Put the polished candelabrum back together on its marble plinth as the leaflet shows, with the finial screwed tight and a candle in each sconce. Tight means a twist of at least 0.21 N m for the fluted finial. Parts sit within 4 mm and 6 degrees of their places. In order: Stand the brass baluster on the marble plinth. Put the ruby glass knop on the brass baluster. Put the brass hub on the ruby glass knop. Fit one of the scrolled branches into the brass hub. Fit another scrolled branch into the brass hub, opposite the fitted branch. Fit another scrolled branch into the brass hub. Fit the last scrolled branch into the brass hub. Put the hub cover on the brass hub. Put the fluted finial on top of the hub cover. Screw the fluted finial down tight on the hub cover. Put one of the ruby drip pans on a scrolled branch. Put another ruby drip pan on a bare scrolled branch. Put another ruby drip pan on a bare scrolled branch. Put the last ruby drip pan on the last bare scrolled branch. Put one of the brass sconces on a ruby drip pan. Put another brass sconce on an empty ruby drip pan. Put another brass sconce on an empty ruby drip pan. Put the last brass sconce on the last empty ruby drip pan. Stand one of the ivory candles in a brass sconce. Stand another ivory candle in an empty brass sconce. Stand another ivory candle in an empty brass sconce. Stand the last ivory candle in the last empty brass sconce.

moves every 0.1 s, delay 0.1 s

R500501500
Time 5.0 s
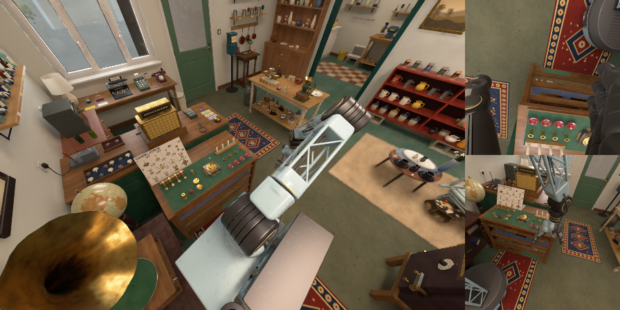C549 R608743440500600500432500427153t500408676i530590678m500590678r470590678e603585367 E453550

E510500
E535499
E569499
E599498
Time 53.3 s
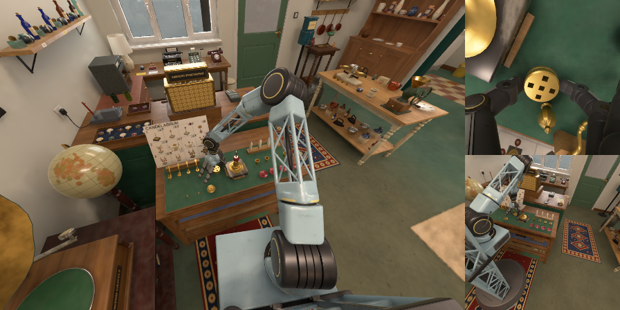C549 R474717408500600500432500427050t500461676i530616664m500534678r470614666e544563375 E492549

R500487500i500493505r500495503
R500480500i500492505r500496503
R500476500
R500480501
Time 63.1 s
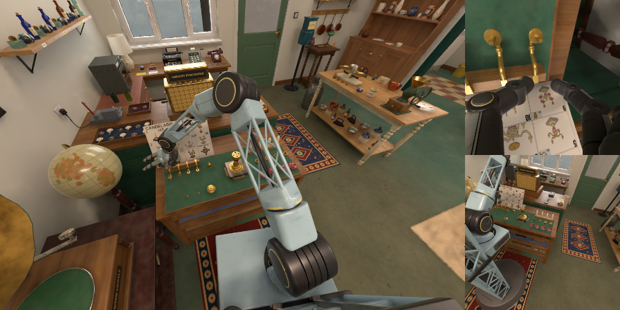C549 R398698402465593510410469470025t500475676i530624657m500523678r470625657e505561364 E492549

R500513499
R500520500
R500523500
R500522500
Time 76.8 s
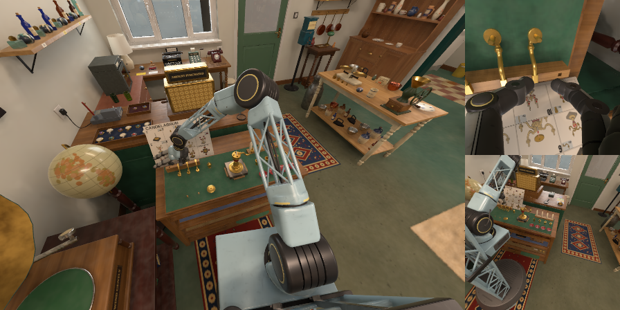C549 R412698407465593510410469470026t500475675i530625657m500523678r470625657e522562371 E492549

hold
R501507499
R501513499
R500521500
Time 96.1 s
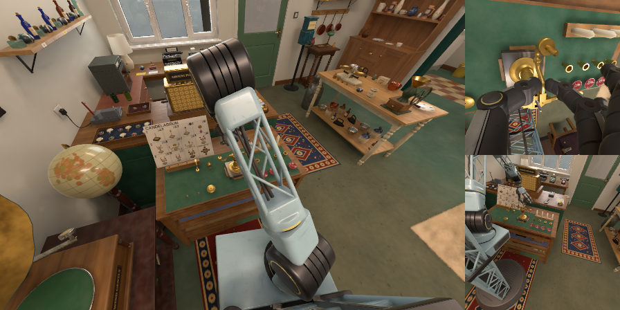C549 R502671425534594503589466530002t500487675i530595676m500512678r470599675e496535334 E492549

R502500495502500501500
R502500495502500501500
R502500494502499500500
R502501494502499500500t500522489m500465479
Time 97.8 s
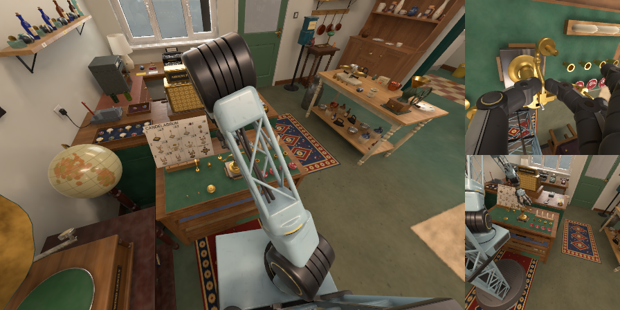C549 R504675421533594508589466530002t500487675i530595676m500512678r470599675e496533331 E492549

R500506499
R500506500
R500506500
R500506500
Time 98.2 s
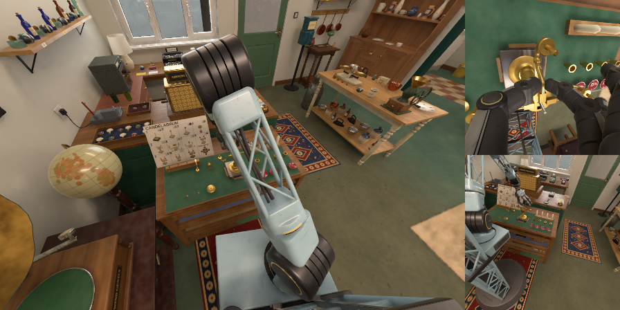C549 R504677421533594508589466530002t500487675i530595676m500512678r470599675e495534331 E492549

R500506500
R500505500
hold
hold
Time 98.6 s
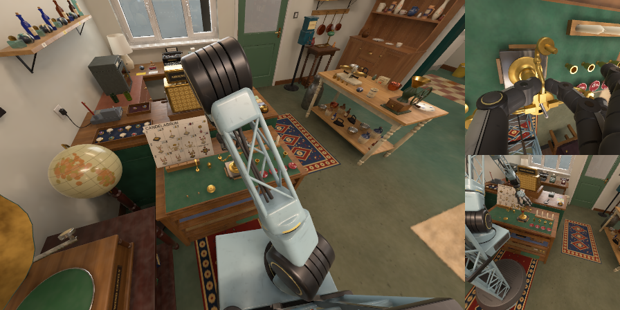C549 R504678421533594508589466530002t500487675i530595676m500512678r470599675e494535332 E492549

Rt500517492m500473485
R501500499t500506498m500490496
Rt500499500m500499500
Rm500500499
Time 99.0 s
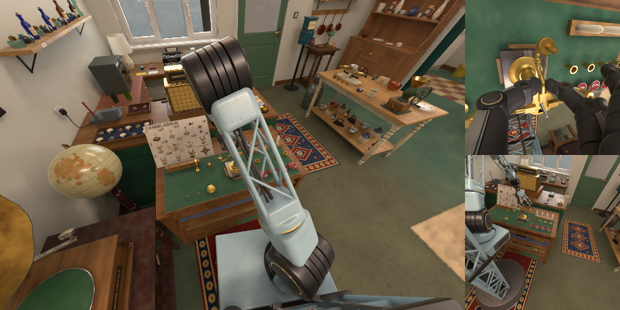C549 R504678421533594508589466530005t500486676i530595676m500513678r470599675e495535332 E492549

Rt500500499m500500499
R500501500t500500499m500500499
Rt500498500m500502500
Rt500493500i500510495m500506500r500508495
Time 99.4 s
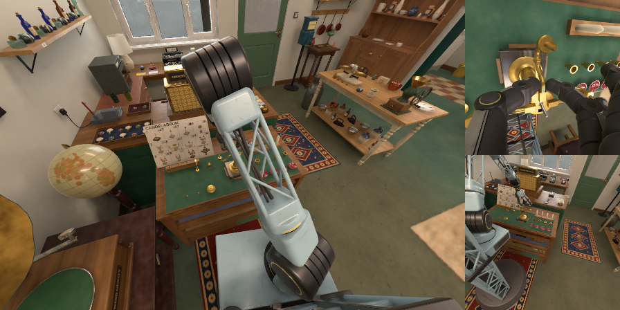C549 R504678421533594508589466530008t500484676i530595676m500515678r470599675e495535332 E492549

Rt500489500i500517491m500510500r500514491
Rt500492500i500517490m500507500r500515490
Ri500516490r500515489
R500499500i500513491r500512491
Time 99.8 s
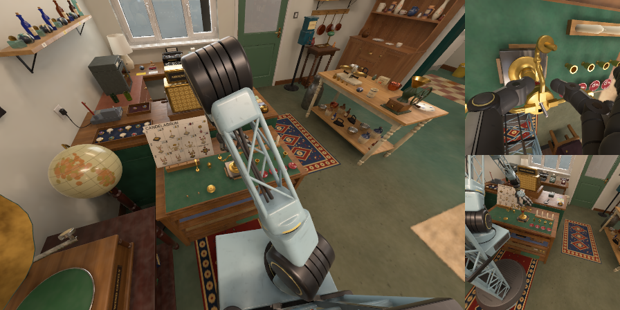C549 R504678421533594508589466530025t500475676i530614665m500523678r470615664e495535332 E492549

R500491500i500510492r500509493
R498483500500497500500i500505495
R485485499499483500500i500503497
R469493497498467500500i500505496
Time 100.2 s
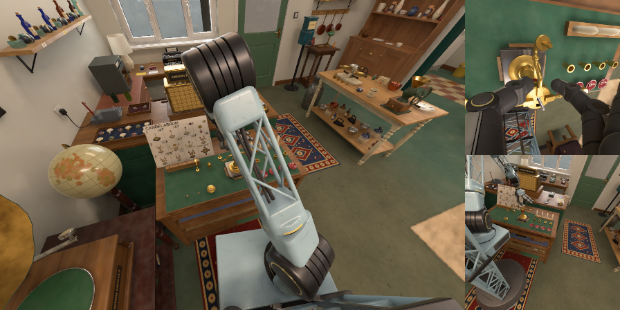C549 R501673421532594511586466539026t500475676i530620661m500523678r470624657e496532329 E492549

R458505496498456499500
R454513496498451498500i500504497
R453517497498449498500i500501499
R452518497499448498500
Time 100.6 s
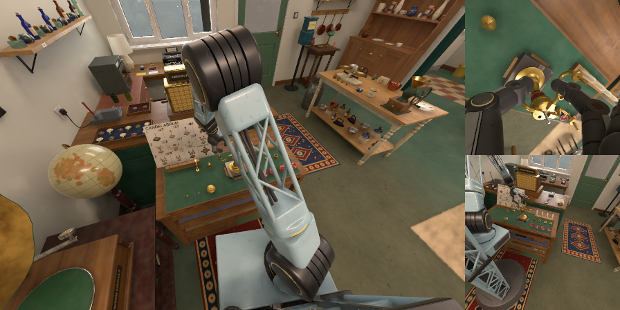C549 R482676420521594527539467586026t500475676i530625657m500523678r470624657e498529326 E492549

R453517497499448498500
R453517497499448498500e517501516
R455518498500449498500i500502498e522504522
R458517498500450499500e525506526
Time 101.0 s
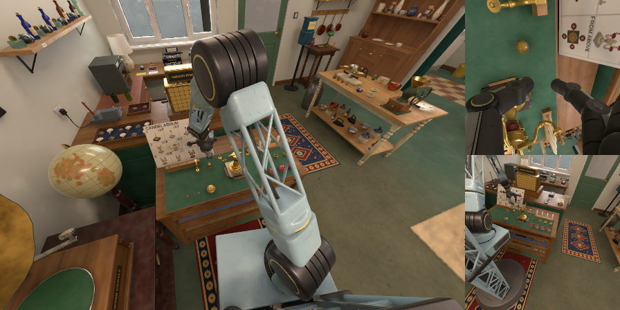C549 R462683419502594534467468589026t500475676i530623659m500523678r470624657e502531333 E492549

R464514498501454499500e528508528
R471512499501459500500e532509530
R477511499501462500500
R483510499501465500500
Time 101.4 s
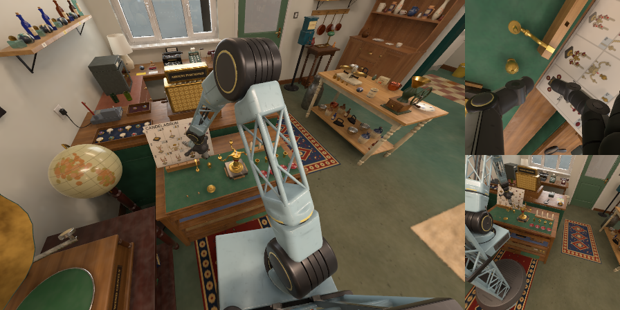C549 R448688418483594531420469551026t500475676i530623659m500523678r470624657e513536345 E492549

R487509499501467501500
R489510499500468501500
R492510499501468500500
R494511498501468500500
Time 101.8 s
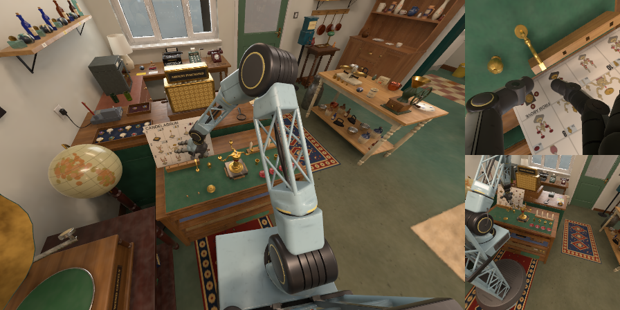C549 R442692417472594521405470507026t500475676i530623659m500523678r470624657e528544359 E492549

R494511498501469501500
R497514500500475502500
R498517500500484501500
R499512500500492501500
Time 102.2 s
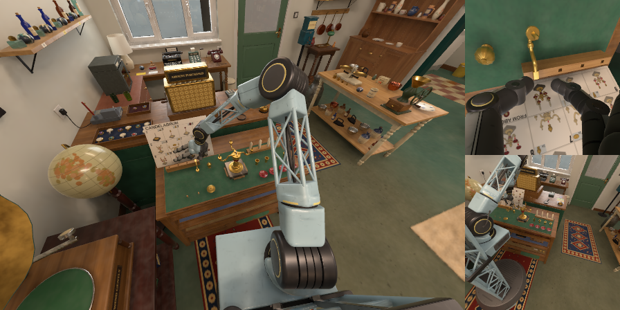C549 R440697416466593511409470472026t500475676i530623659m500523678r470624657e542557371 E492549

R499505499
hold
hold
hold
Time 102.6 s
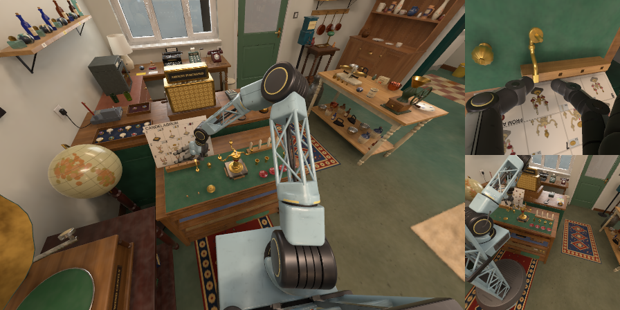C549 R440698416465593510410469470026t500475676i530623659m500523678r470624657e543559372 E492549

R500502500
hold
R500502500
R500502500
hold
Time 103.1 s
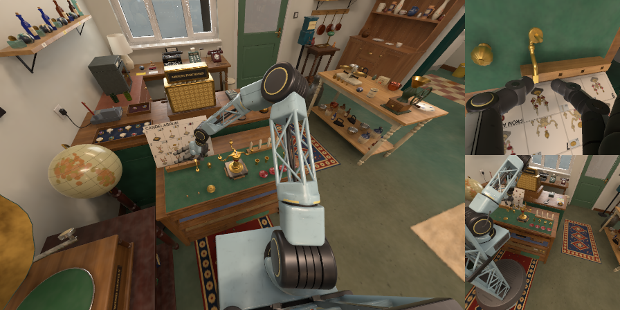C549 R440698416465593510410469470026t500475676i530623659m500523678r470624657e543559372 E492549

hold
hold
R500507499
R500513498
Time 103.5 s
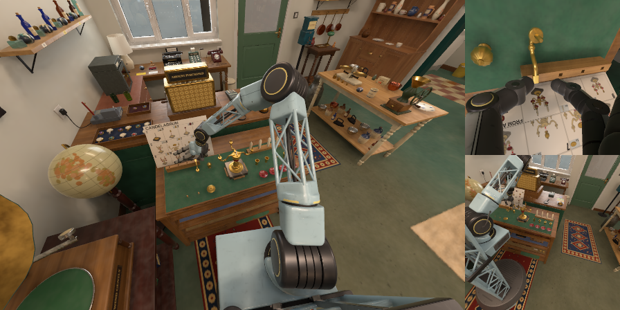C549 R440699416465593510410469470026t500475676i530623659m500523678r470624657e543559373 E492549

R500520498
R500523499
R500521500
R500516500
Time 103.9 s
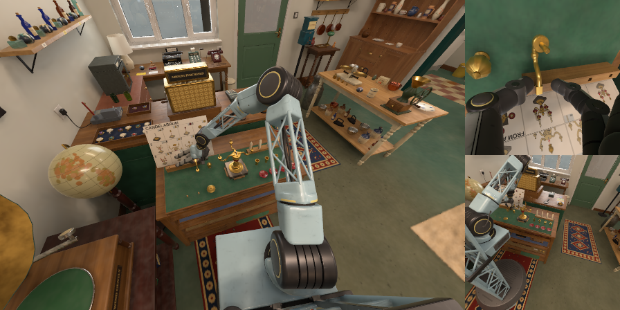C549 R440708416465593510410469470026t500475676i530623659m500523678r470624657e539563374 E492549

R501509500
hold
R500501500
Rt500502500i500502498m500498500
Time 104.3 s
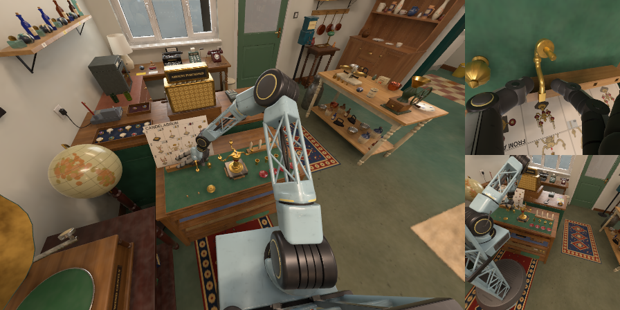C549 R440710416465593510410469470026t500475676i530623659m500523678r470624657e538564375 E492549

R500501500t500505500m500495500
hold
Rt500505500m500495500
Rt500505500m500495500
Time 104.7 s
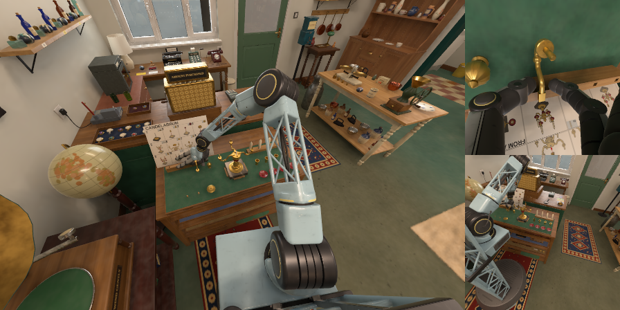C549 R440710416465593510410469470016t500479676i530622660m500518678r470624657e538564375 E492549

Rt500505500m500495500
Rt500505500m500495500
Rt500505500m500495500
Rt500499500m500495500
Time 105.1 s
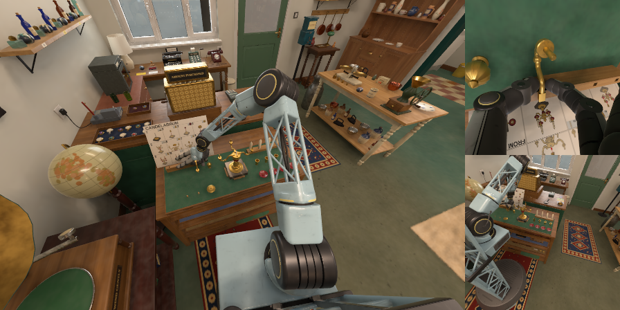C549 R440710416465593510410469470006t500484676i530622660m500513679r470624657e538564375 E492549

Rt500504498m500493497
Rt500513494i500499500m500481490r500497503
Rt500522490i500496504m500470483r500493506
Rt500523489i500493506m500468481r500491508
R501497500t500523489i500493505m500467481r500492506
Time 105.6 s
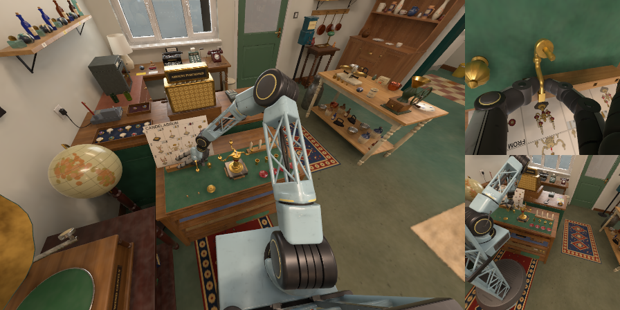C549 R440710416465593510410469470003t500485675i530618663m500511677r470620661e538564375 E492549

R501493500i500493505r500491506
R500487499i500493504r500494504e510493497
R500483499i500493504e511491495
R501482499i500493504r500502499
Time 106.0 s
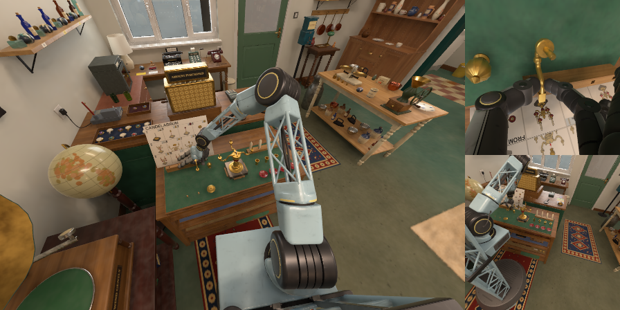C549 R440706415465593510410469470002t500486675i530608669m500511677r470605672e541562374 E492549

R500482498i500492505
R500486499
R500491499
R500496499
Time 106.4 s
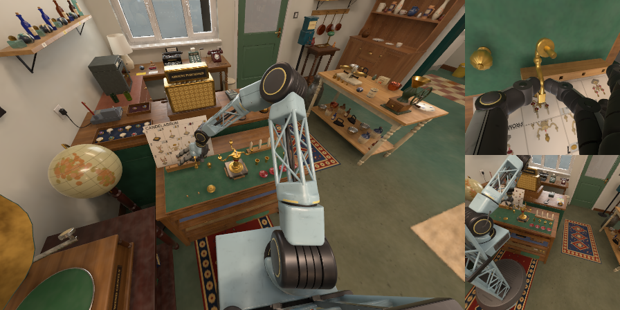C549 R440699415465593510410469470002t500486675i530600674m500511677r470607671e543558372 E492549

hold
hold
hold
hold
hold
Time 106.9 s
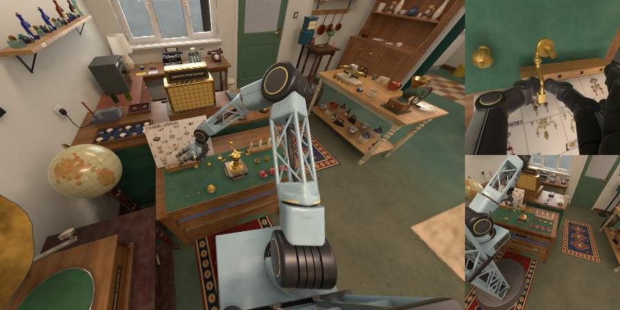C549 R440698415465593510410469470002t500486675i530599675m500511677r470607671e543558372 E492549

R500500500
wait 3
R504493499
R509485498
R515472496499499499500
R520462494
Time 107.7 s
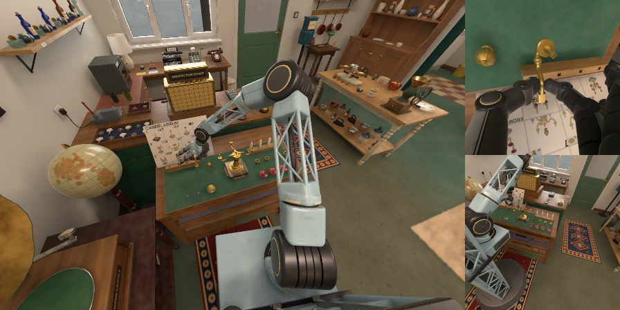C549 R443693415465593510410469470002t500486675i530599675m500511677r470607671e548554369 E492549

R525454493
R528450492498500500500
R530450491497499499500e543478476
R533453491497499499500e542480474
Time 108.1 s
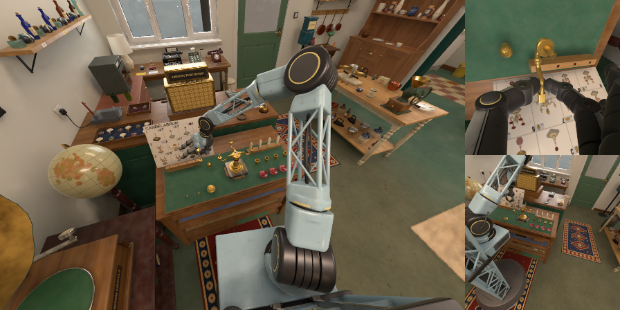C549 R453673411465593509410469470002t500486675i530599675m500511677r470607671e563543359 E492549

R539458490497499499500e542480471
R544464488497499499500e542483469
R550476486497499499500e543487470
R554489485496499499500e543492472
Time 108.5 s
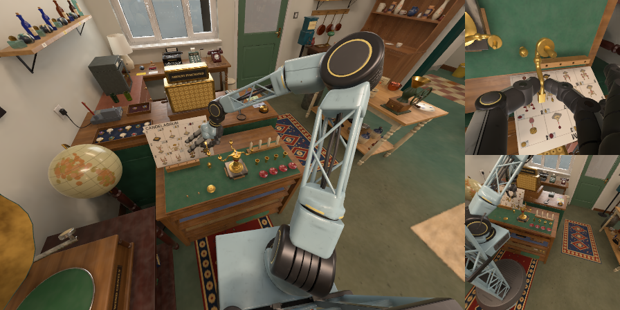C549 R470656407467594506410470469002t500486675i530599675m500511677r470607671e580535346 E492549

R556500485496499499500e542496476
R557508485496499498500e540500477
R556516485497499498500
R553521485497499499500
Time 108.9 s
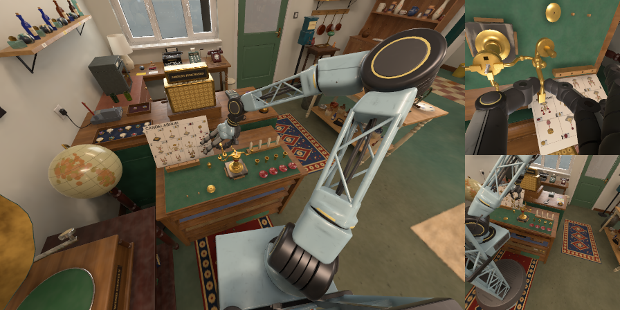C549 R494657400468595502410470470002t500486675i530599675m500511677r470607671e597535336 E492549

R547526487497499499500
R540528489497499498500
R526525493
R513519496
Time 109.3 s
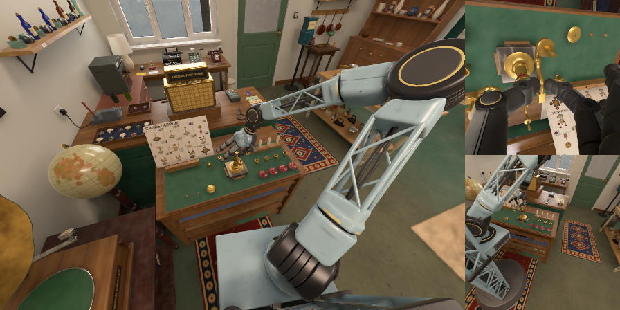C549 R513667395469595498410470469002t500486675i530599675m500511677r470607671e607538333 E492549

R504511498
hold
R500500500
hold
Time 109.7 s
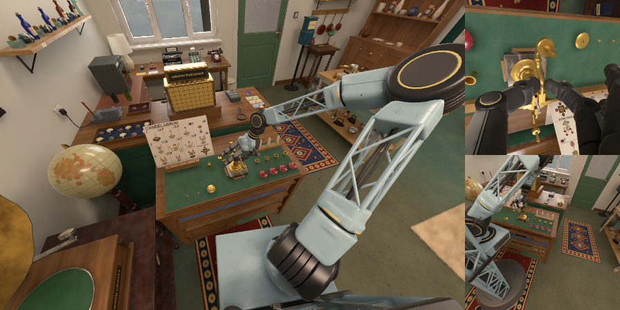C549 R514671394470595498409471469002t500486675i530599675m500511677r470607671e607539334 E492549

hold
R499501502499500500500
R498501505
R498501506498500500500
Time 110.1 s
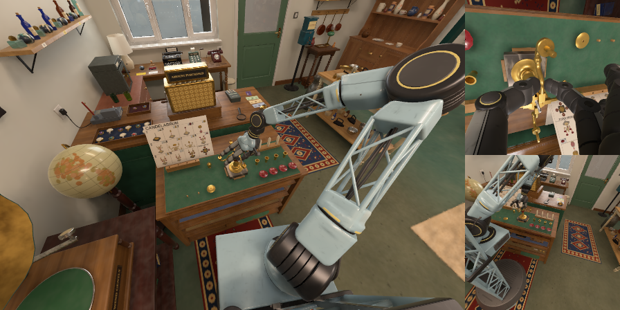C549 R514671395470595497409470470002t500486675i530599675m500511677r470607671e607540335 E492549

R498500505
R499500505499500499500
R499501505499500499500
R498501505
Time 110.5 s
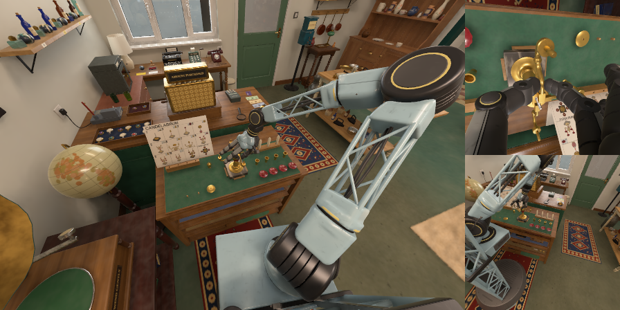C549 R514671397471595495409471470002t500486675i530599675m500511677r470607671e606541338 E492549

R498501506499500500500
R498501506
R498502505
R499504503
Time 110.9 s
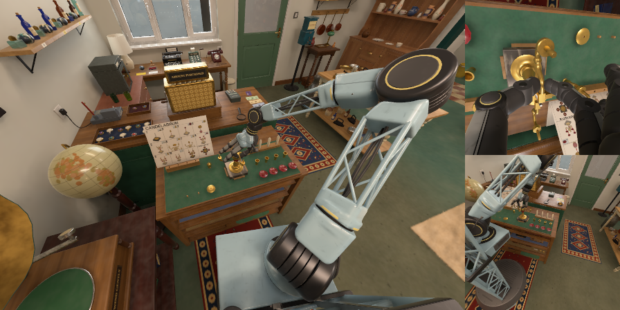C549 R513671400471595494409470470002t500486675i530599675m500511677r470607671e606543340 E492549

R499505501
R499506501
R500506501
hold
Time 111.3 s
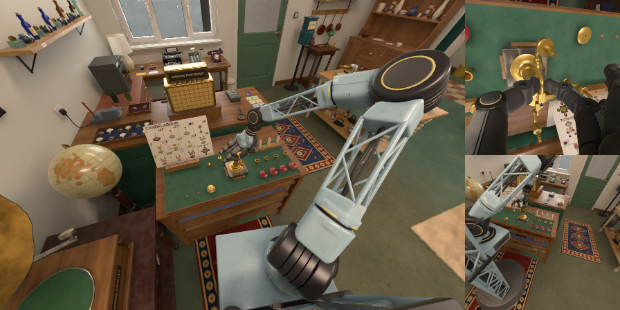C549 R512673400471595494409470470002t500486675i530599675m500511677r470607671e605544341 E492549

hold
hold
hold
R500502500499500499500
R500504500
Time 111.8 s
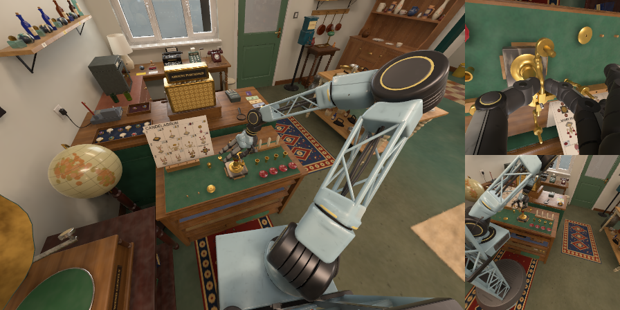C549 R513674400471595494409470470002t500486675i530599675m500511677r470607671e605544342 E492549

R500505500
R501505500
R501506500
R500507500
